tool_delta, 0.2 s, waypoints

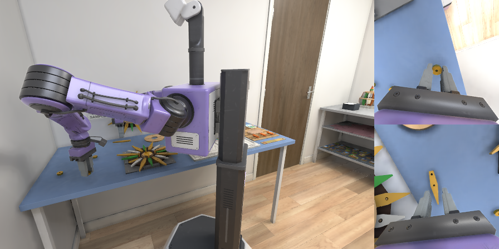R -444 396 1104, -1 100 5, 25 5 -97, 29. L -437 405 665, -1 100 0, -15 0 -99, 23. Base. Camera 455, -1 29 96, 100 2 0

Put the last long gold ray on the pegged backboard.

R498493516501499500500 L500500500500500500478 B500500500
